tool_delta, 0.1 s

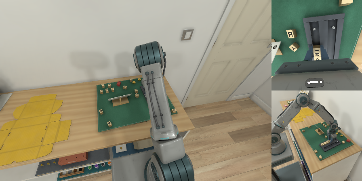R 97 672 625, -4 100 -4, 96 5 28, 25. Base. Camera 719, 0 72 69, 100 0 0

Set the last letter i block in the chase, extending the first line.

R499498504495501500490 B500500500
